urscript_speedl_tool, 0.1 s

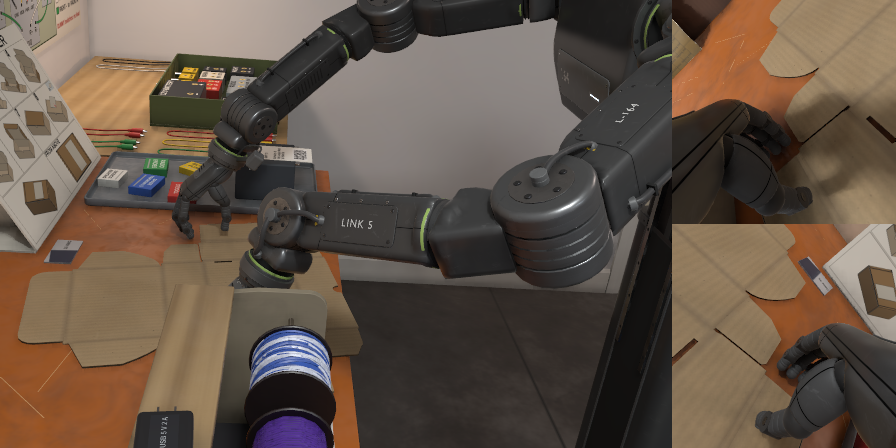R -168 541 1113, 17 98 4, -96 17 -24, 44, tips 13 11 104, 18 68 106, 3 67 105, -10 68 102, -23 70 92. L -78 542 757, 17 98 4, 95 -18 24, 44, tips 13 -11 104, 18 -68 105, 3 -68 105, -10 -68 102, -23 -70 92. Base. Camera 563, 4 42 91, 100 -9 0

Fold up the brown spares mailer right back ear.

speedl(in_tool([0.000, 0.000, 0.000, 0.00, 0.00, 0.00]), a=5) # right
rq_move(116) # right
set_thumb([0.000, 0.000, 0.000]) # right
set_index([0.000, 0.000, 0.000]) # right
set_middle([0.000, 0.000, 0.000]) # right
set_ring([0.000, 0.000, 0.000]) # right
set_little([0.000, 0.000, 0.000]) # right
speedl(in_tool([0.000, 0.000, 0.000, 0.00, 0.00, 0.00]), a=5) # left
rq_move(115) # left
set_thumb([0.000, 0.000, 0.000]) # left
set_index([0.000, 0.000, 0.000]) # left
set_middle([0.000, 0.000, 0.000]) # left
set_ring([0.000, 0.000, 0.000]) # left
set_little([0.000, 0.000, 0.000]) # left
set_base([0.000, 0.000, 0.00])
